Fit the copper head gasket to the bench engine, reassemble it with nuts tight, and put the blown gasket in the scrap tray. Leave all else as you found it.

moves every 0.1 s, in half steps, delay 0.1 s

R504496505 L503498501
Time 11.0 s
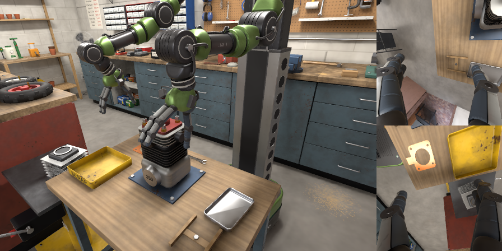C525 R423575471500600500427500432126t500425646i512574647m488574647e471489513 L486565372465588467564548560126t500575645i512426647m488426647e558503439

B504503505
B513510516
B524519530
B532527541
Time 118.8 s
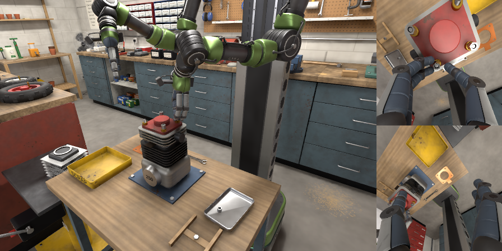C525 R431535458500600500472500596126t500425646i512574647m488574647e494517514 L489568422483598495477500597019t500518646i512482647m488483646e581517448

hold
hold
hold
hold
L506498498498540505500t500494500i500505500m500505500
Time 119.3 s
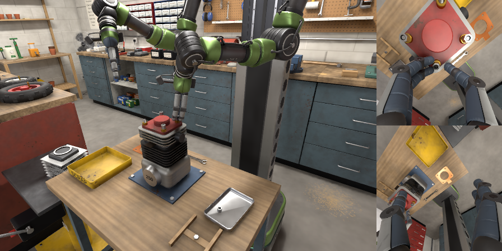C525 R431535458500600500472500596126t500425646i512574647m488574647e494517514 L489568422480598499491500600019t500518646i512482647m488483646e578516447

L507498495499574509500
L507498495500574511500t500494500i500505500m500505500
Lt500494500i500505500m500505500
L504498500501514502500t500494500i500505500m500505500
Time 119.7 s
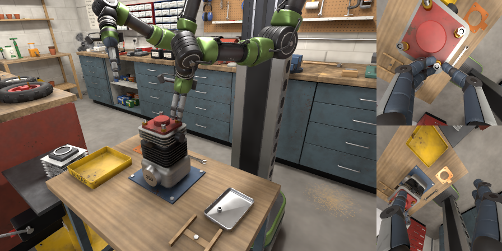C525 R431535458500600500472500596126t500425646i512574647m488574647e494517514 L490568422477597504520501598009t500513646i512486647m488487647e575514444

L503498503499492498500t500499500i500506500m500499500
L502498504500452494500t500500499i500506500m500499500
L498500505500410489500i500507499
L496498506503376486500t500492497i500504498m500506498
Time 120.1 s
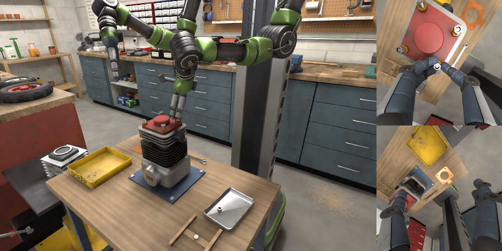C525 R431535458500600500472500596126t500425646i512574647m488574647e494517514 L490568422477597504520501598005t500511646i512490648m488487647e575514444

L495498504505362485500t500486495i500505497m500511496
L497496503507358486500t500483492i500507495m500514494
L497496499510356487500t500485493i500507496m500514494
L499496498513356490500m500514494
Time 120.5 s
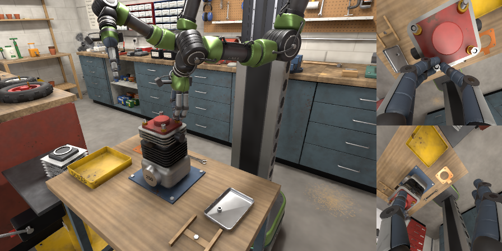C525 R431535458500600500472500596126t500425646i512574647m488574647e494517514 L489568422488599492451501587001t500509645i512494646m488488647e582517449

L500496496515356494500m500512495
L503496497516356498500i500507497
L505494496515364500500
L504494498512400502500
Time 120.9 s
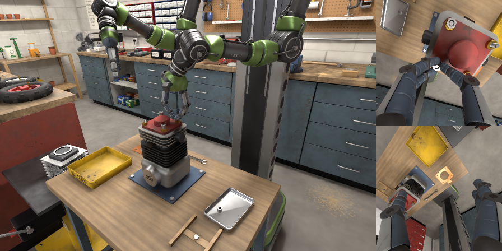C525 R431535458500600500472500596126t500425646i512574647m488574647e494517514 L488568421500600495403501525000t500508645i512493646m488490646e585519453

L504496500505444502500
hold
hold
hold
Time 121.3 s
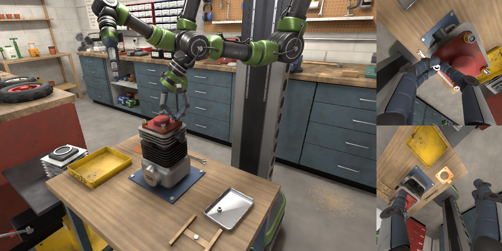C525 R431535458500600500472500596126t500425646i512574647m488574647e494517514 L488568421500600500402500482000t500509645i512493646m488490646e587519455

hold
L505496502500502500500t500493497i500503499m500506498
L506498504500508500500t500501500i500501500m500501500
L504498505497518499500t500502500i500499500m500499500
L504498505496534500500t500502500i500497500m500497500
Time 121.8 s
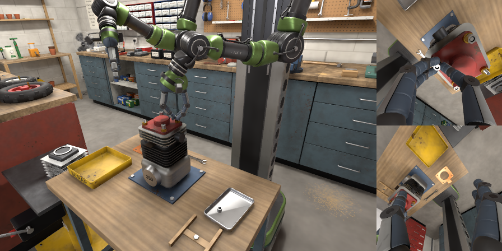C525 R431535458500600500472500596126t500425646i512574647m488574647e494517514 L488568421500600499401500483001t500510646i512493646m488490647e587519455

L502498506491566499500t500502500i500495500m500496500
L503500507489598500500t500507499i500491500m500492500
L503498507486622504500t500508499i500491500m500495500
L505498507486632508500t500505500i500492501
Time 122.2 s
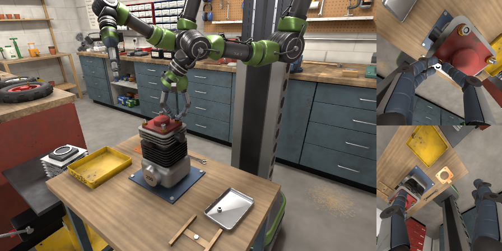C525 R431535458500600500472500596126t500425646i512574647m488574647e494517514 L489568421500600496401501513010t500514646i512488646m488486647e586519454

L504498505488634512500i500497501
L507498501490636513500
L507498501493636514500i500501500
L508498499495628515500
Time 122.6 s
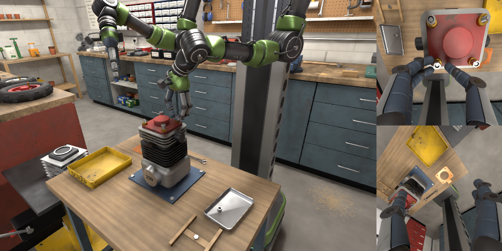C525 R431535458500600500472500596126t500425646i512574647m488574647e494517514 L489568422490599491436501577020t500519646i512482647m488483647e584518451

L507498501498594512500
hold
hold
hold
